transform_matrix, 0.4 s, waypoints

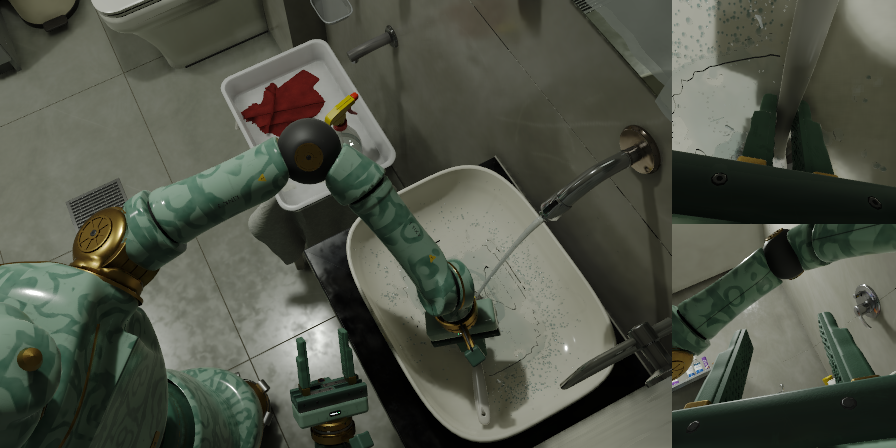R 410 227 236, -32 75 58, 79 55 -27, 55. L 638 329 69, 36 -13 -92, -87 -39 -29, 14. Camera 581 25 1206, -20 37 -91, 94 32 -8
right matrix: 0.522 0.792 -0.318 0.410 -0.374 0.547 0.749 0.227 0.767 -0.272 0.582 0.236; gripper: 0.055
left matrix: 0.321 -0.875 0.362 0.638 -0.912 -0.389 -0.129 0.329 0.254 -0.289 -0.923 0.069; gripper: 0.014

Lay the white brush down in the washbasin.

right matrix: 0.522 0.792 -0.318 0.410 -0.374 0.547 0.748 0.227 0.767 -0.271 0.582 0.237
left matrix: 0.321 -0.874 0.365 0.639 -0.913 -0.388 -0.126 0.330 0.251 -0.293 -0.922 0.069; gripper: 0.040
